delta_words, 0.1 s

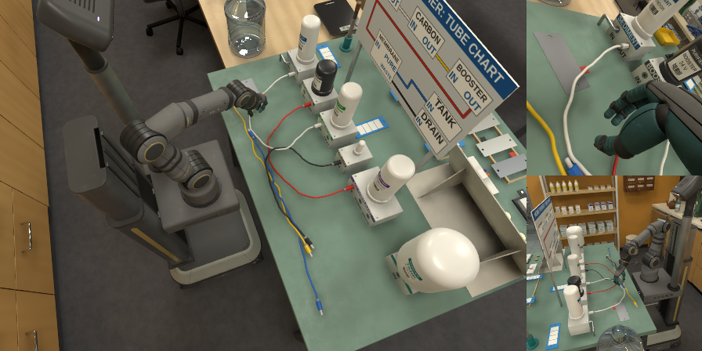R -28 957 688, -10 99 -3, 72 9 69, 24, tips 13 21 104, 20 57 105, 5 58 105. Base. Camera 1043, 0 91 41, 100 0 0

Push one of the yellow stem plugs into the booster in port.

R left 54 away 48 tipaway 5 cw 12 tipright 2t500500500i500500500m500500500 B500500500
